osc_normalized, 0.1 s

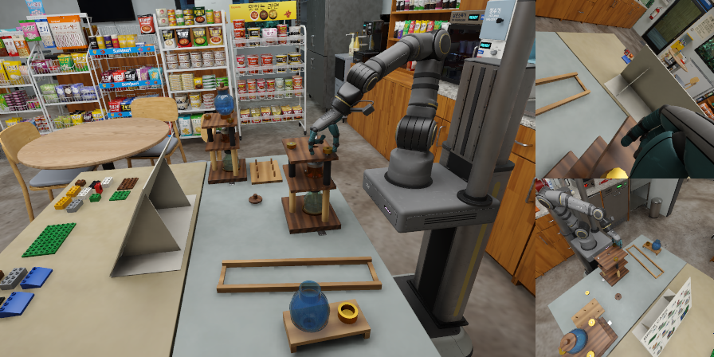R 377 78 271, 0 0 -100, 100 4 0, 36, tips 12 4 104, 12 68 105, 6 37 62. Base. Camera 602 885 615, -7 -89 -46, -99 11 -5

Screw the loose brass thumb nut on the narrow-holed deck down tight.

[0.025, -0.004, 0.000, -0.001, 0.001, 0.017, 0.49, 0.001, 0.008, 0.003, 0.000, 0.000, 0.000, 0.000, 0.000, 0.000, 0.000, 0.000, 0.000]
